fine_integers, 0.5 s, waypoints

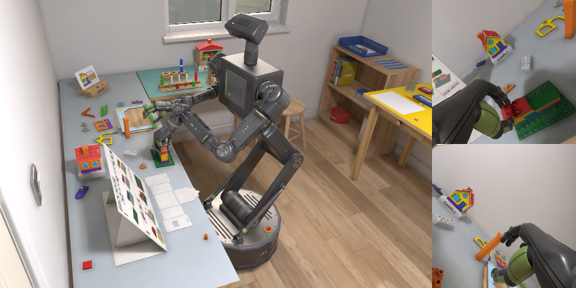R 378 -382 110, 64 -30 -71, 73 -6 68, 55, tips 15 12 124, 24 81 125, 6 81 125, -10 40 66, -22 39 60. L 431 -116 94, -4 0 -100, -98 22 4, 26, tips 15 -23 124, 24 -64 126, 7 -65 125, -10 -43 56, -22 -41 51. Base. Camera 1033 1226 1109, -47 -68 -56, -84 54 3
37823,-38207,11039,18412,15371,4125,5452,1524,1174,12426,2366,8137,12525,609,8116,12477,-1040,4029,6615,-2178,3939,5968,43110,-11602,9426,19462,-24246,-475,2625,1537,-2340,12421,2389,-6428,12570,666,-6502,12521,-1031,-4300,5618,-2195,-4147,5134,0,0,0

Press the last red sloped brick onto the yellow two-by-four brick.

37821,-38194,11031,18419,15369,4132,5509,1531,1182,12428,2364,8151,12527,606,8112,12475,-1048,4032,6543,-2154,3942,5973,43118,-11807,8806,19551,-24164,-494,1185,1782,-4448,11825,2245,-5305,12258,601,-5575,12221,-1066,-4256,5565,-2139,-4099,5175,4,-3,1
